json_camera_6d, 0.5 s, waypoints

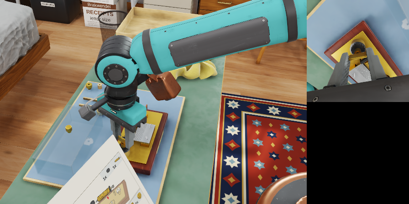R -74 90 771, -2 76 65, -78 -42 47, 31. Camera 662, 2 -76 -65
{"arm": {"position": [-0.074, 0.090, 0.771], "rotation": [-0.628, 0.494, -0.602, -0.778, -0.421, 0.466], "gripper": 0.031}}

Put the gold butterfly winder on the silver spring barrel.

{"arm": {"position": [-0.073, 0.092, 0.772], "rotation": [-0.972, 0.138, -0.190, -0.234, -0.629, 0.741], "gripper": 0.021}}
